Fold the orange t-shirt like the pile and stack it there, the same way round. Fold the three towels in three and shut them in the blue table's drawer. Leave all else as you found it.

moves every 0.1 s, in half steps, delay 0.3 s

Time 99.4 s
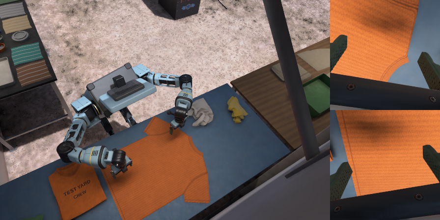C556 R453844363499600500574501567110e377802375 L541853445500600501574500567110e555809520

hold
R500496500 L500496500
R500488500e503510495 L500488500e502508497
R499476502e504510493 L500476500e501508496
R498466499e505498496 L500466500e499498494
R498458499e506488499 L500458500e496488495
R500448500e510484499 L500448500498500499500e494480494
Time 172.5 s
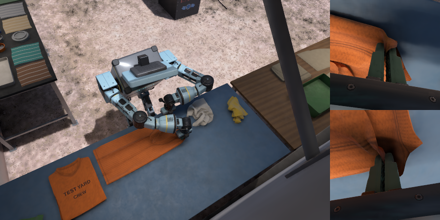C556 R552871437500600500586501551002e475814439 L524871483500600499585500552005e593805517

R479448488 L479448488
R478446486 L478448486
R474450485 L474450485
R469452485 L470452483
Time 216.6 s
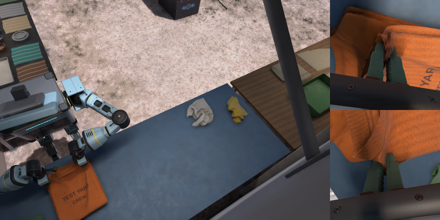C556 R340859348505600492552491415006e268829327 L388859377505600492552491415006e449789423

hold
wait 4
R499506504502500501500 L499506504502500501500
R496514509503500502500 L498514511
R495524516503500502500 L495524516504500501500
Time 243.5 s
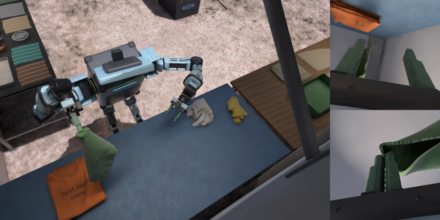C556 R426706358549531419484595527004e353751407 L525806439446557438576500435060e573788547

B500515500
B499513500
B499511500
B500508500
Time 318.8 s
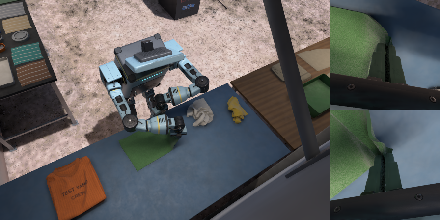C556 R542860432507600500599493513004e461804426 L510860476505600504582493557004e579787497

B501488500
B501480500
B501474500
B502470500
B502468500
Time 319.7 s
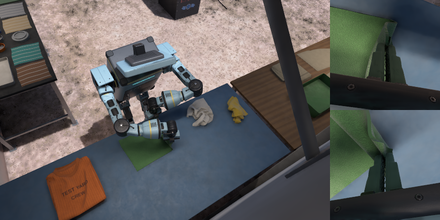C556 R529860422507600500599493513004e449804417 L497860467505600504582493557004e567787489

B501487500
hold
hold
hold
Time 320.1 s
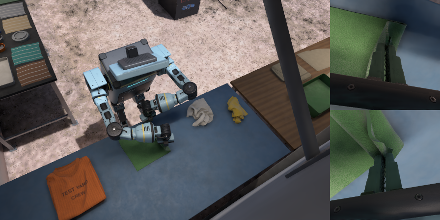C556 R520860415507600501599493512004e439804410 L488860460506600504582493557004e556787482

hold
hold
L498500499
hold
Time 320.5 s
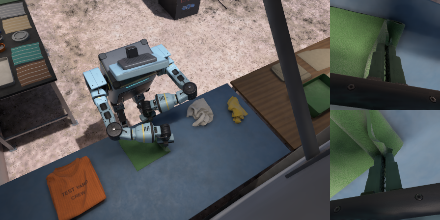C556 R520860416507600500599493513004e439804410 L488860461505600504582493557004e556787482

hold
R496504495502498497500 L495504497502500497500
R491510489505494492500 L487510494505500492500
R485518483510492488500 L482518491509500487500
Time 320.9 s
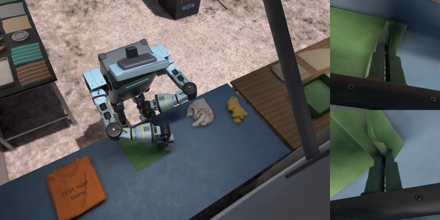C556 R520860416507600500599493513004e439804410 L488860461505600504582493557004e556787482

R482522481514490483500 L479522488511500483500
R482524481515488481500 L478524486512500482500
R483524482513486480500 L480524487512498482500
R484526485512488479500 L482526488512498482500
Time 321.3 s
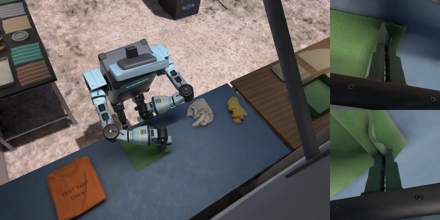C556 R518863413513599506598486517004e434806408 L485863459513599509581485557004e551787478

R484528487512490479500 L482528491512500482500
R484530487509490479500 L485530490512500482500
R486530488507490478500 L485528490512500482500
R488524492507490483500 L488526492510500485500
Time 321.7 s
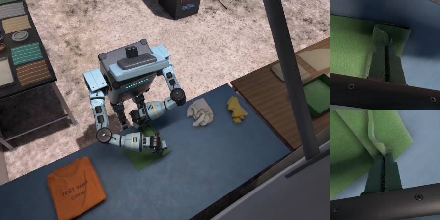C556 R514869409526595518593470523004e424812406 L481869456526595518577468555004e537791472

R492518495506494487500 L492518495507500490500
R497510498503498492500 L498510499503500495500e486516500
R500504500 L500502500
hold
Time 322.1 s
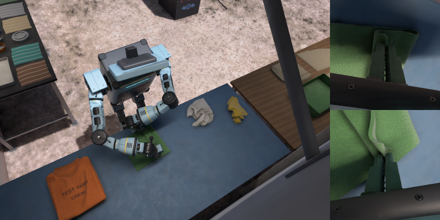C556 R511874407537589526586457527004e415819407 L478875454537589526573455552004e525796468

hold
hold
hold
hold
R495500497499498502534 L493502496498500503534
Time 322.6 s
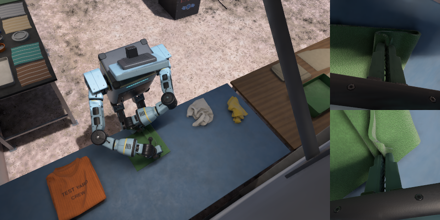C556 R511875407539588527585455527004e414820407 L478875454538588527572453551004e523798468

R488502492496498507500 L487502491496500507500
R480504487492496509500 L480502487493500510500
R475502484490494512500 L478502483491500513500
R473500482488494514500 L474502481490500515500
R475500484487492516500 L473502482490500515500
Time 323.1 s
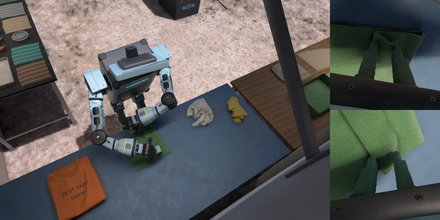C556 R509875406535590525586458529032e414819407 L476875453535590525574457552029e523798468

R475502484487492516500e503478492 L475502484490500515500
R478498483488494514500 L477498485489500517500
R477494485488494514500 L479494484489500517500
R478490486487492516500 L479490484490500515500
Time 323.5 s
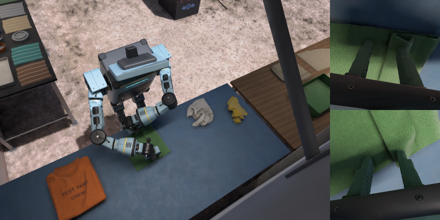C556 R504876402525595518588470538038e414817406 L470876449525595518578469555038e524799469

R480488487487492516500 L480488487488500514500
R482486488488494514500 L480484487488500514500
R485486490492494512500 L485486490491500513500
R490488493495496508500 L490490493493500510500
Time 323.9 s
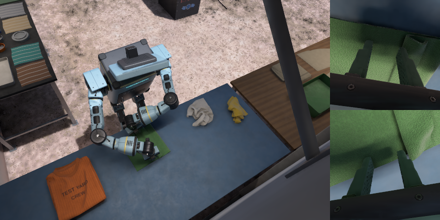C556 R499874399514599510588483544038e415812404 L466874445514598510580483557038e526799469

R495494497497498505500 L495494497
hold
R498500499
hold
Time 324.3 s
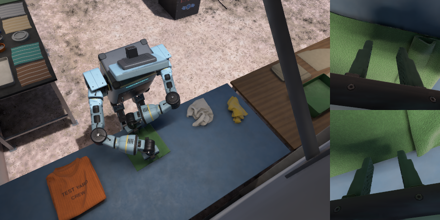C556 R496872397506600504587492548038e416809404 L463872444506600504581493558038e529799470

R498500499 L502498501
R493492493499498502500 L508488505501500503500
R484480487499496502500 L516474513e528478504
R475468484498494503500 L527456520499500504500
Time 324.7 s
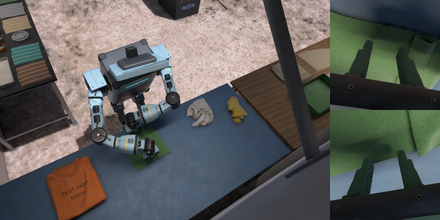C556 R496872397506600504587493549038e416809404 L463871444506600504581493558038e529798470

R463460483497492505500 L537444524498500506500
R458456484497492505500 L546442525498500506500
R455456485497492505500e462468492 L548444525500500507500
R453456488498492503500 L551444524501500506500
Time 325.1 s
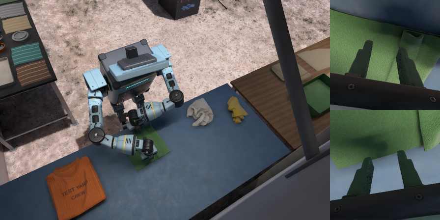C556 R491867394503600503586496552038e414807402 L467864447503600503582496558038e535795471

R452454493498494503500 L552446522502502504500
R448458502501496503500 L556450520
R445454507 L559452515502500501500
R441456514503500502500 L562456512503500502500e555474541
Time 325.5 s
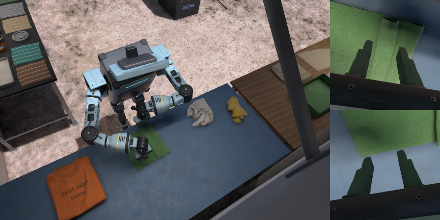C556 R481857391501600501582499557038e406800401 L478852452498600503582500558038e549788477

R439458520 L564458508e551472543
R437460526503500502500 L566462505
R439462527 L563464503503500499500
R449472524 L554474502
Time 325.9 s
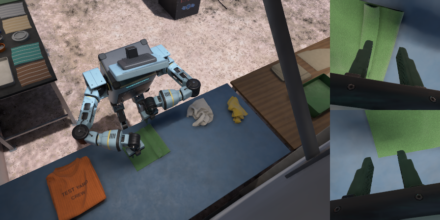C556 R469847392499600501582500558038e394796400 L491842455496600504582501557038e561782485

R465480517502500501500 L538482501502498501500
R482490510 L519492500
L506498499
hold
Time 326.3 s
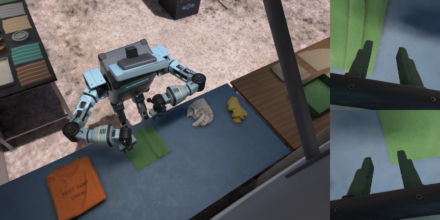C556 R457840398499600502582500558038e382793402 L504835456496600505582500557038e570778494

hold
R496504517500500500490e494494501 L512506486501500498490
R490508537 L524512470
R484514557 L537518455498500499500
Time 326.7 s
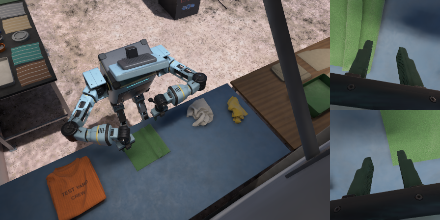C556 R456839398499600503582500558038e380792402 L505834456495600506582501558038e572778496

R483518570498500499500 L543522442
R486522579 L545526436497500498500
R492524578498500499500 L540530435e489512488
R504530577 L534534434497500498500e485512483
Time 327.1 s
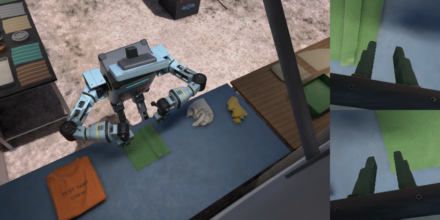C556 R453841408499600502582500558028e377792403 L511837449496600505582500558028e572780496

R518532574498500499500 L528536435e479516477
R533536567 L518544440496500499500
R548534558499500502500 L507542442
R556538553 L499544447496500499500
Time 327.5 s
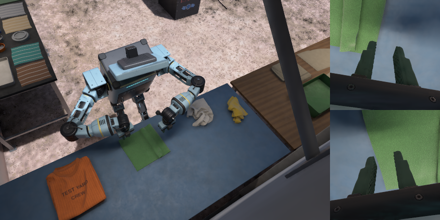C556 R452847425500600501582500558028e377795403 L519844435497600504582500558028e570783493

R557538552499500502500e588526493 L492544447496500499500
R554536552 L484542449
R554536552499500502500 L478540450496500499500
R557538552 L474540452494500501500
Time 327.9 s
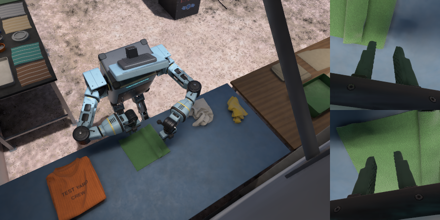C556 R462855438499600500582501558028e393802401 L521853422497600501582501558028e564789488

R556536549497500501500 L473540458
R543528540 L474532466497500501500
R529520529 L479522477
R516510515 L488512490
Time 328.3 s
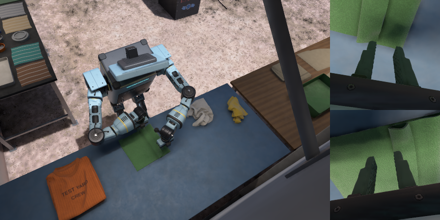C556 R474863449497600499582503558028e412808403 L517863412497600499582503558028e555795481

hold
R500500500
hold
R499506502 L500506500
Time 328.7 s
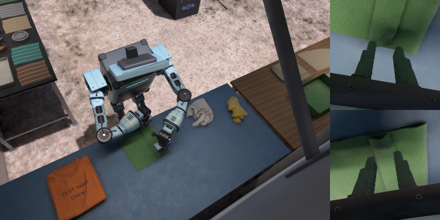C556 R480867455497600498582504558028e422812406 L513867408497600499582503558028e548799477

R494536501 L499536502e496512499
R491564503 L499564504e492528502
R493550503 L499550504
R497518501500500500500
